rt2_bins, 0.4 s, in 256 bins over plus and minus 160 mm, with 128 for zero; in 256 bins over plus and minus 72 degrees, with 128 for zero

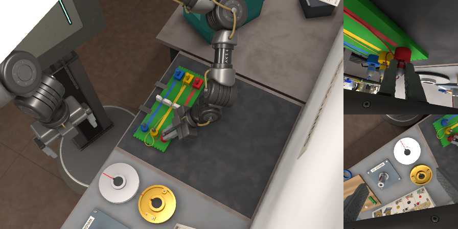R 372 -104 393, 0 0 -100, 0 100 0, 110. L 400 152 47, -37 -61 -70, 86 -51 0, 14. Base. Camera 799 -106 1166, -36 26 -90, 66 75 -5

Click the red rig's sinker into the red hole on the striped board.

0 128 128 128 128 128 128 0 128 128 128 128 128 128 192 128 128 128
